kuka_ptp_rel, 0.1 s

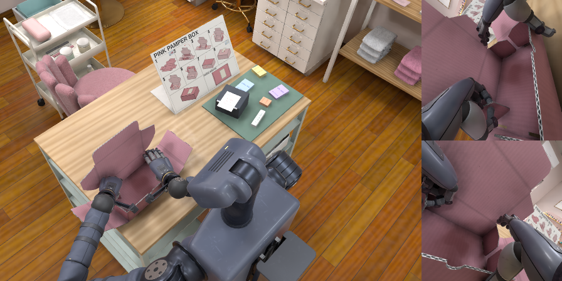R joints 20 19 -56 115 -30 -89 64, 501 -88 907, 39 -15 -91, 89 -18 41, 96, tips 15 -33 110, 21 126 110, 4 127 112, -13 127 108, -29 121 88. L joints 50 40 -73 101 40 -41 8, 554 74 882, 28 -1 -96, -56 81 -17, 0, tips 16 -38 104, 19 -52 108, 7 -46 62, -10 -43 56, -22 -42 51. Torso joints 752. Base. Camera -181 371 2233, 39 -44 -81, -72 -69 3

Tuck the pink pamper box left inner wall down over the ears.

R: PTP_REL {A1 -0.38, A2 -0.18, A3 0.24, A4 -0.28, A5 0.37, A6 -0.06, A7 0.17}
